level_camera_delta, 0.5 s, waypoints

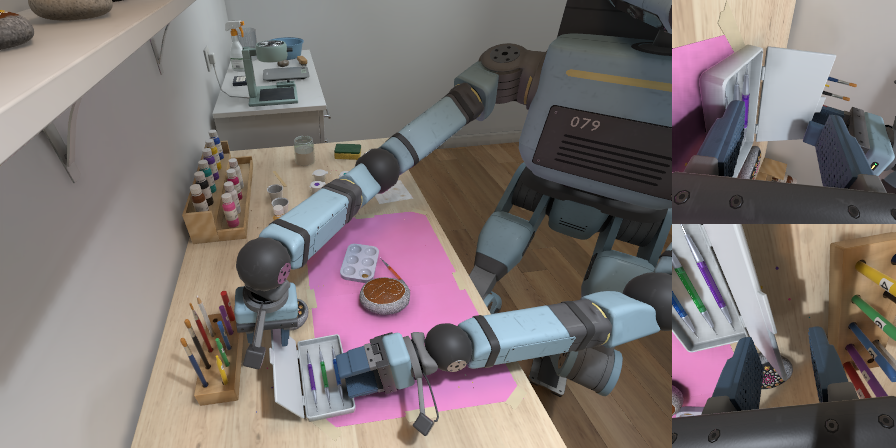R -131 541 367, -10 99 -1, -98 -10 -17, 42. L 7 584 314, -96 21 -17, -20 -98 -4, 62. Camera 1397, -2 63 78, 100 3 0

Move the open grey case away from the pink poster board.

R564493505500500500478 L541457507500501500526
